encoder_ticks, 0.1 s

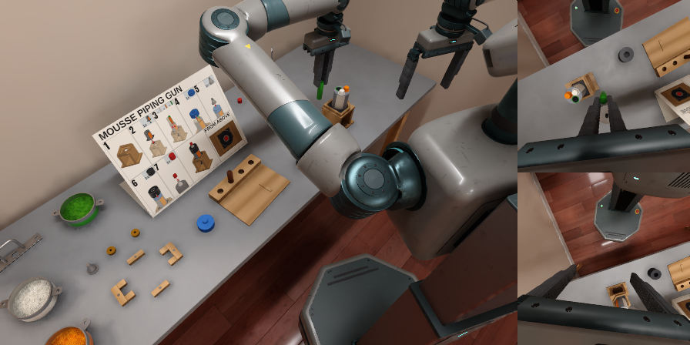R joints 107 31 -71 134 -60 99 -72, 362 -110 298, 0 0 -100, 0 100 0, 128. L joints 111 28 -100 104 108 -87 86, 563 98 229, -1 1 -100, -20 98 1, 17. Torso joints 691. Base. Camera -221 516 888, 59 -15 -79, -29 -96 -3
3267,2398,1245,3574,1371,3174,1233,128,3313,2364,913,3235,3282,1064,3025,17,691,0,0,2048

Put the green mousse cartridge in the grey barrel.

3267,2398,1245,3575,1371,3173,1233,128,3330,2262,908,3136,3310,1072,3148,13,691,0,0,2048
